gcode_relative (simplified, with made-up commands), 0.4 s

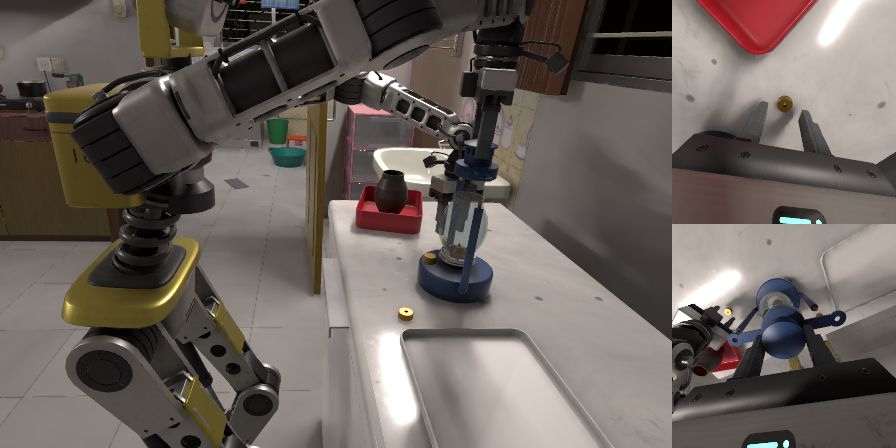R 517 -24 270, 0 0 -100, -23 -97 0, 53. L 564 168 42, 0 0 -100, 94 34 0, 44. Base. Camera 239 -681 412, 7 92 -40, 100 -6 5

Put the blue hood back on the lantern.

T1 G91 G1 X2.7 Y14.2 Z-8.4 A-0.2 B0.3 C3.6 S46.9
